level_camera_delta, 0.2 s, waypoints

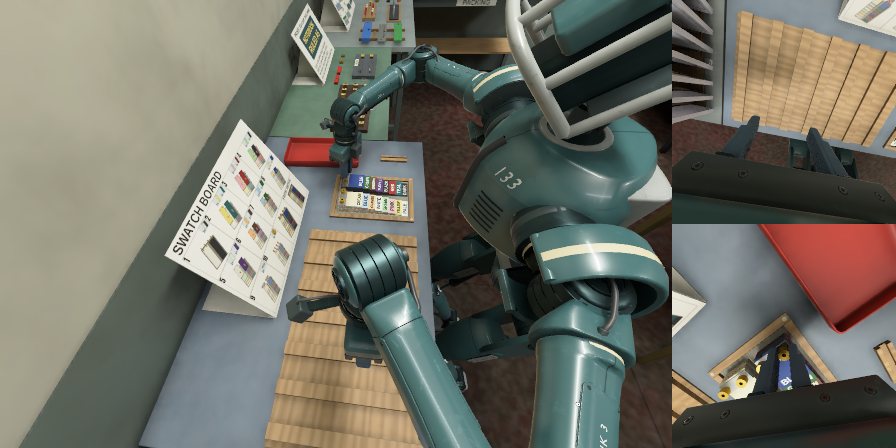R -2 662 721, 0 100 1, 53 0 85, 15. L 21 484 151, 1 100 0, 13 0 99, 66. Base. Camera 1515, -4 79 61, 100 5 0

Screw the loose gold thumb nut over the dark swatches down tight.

R500500500500559500495 L500500500 B500500500
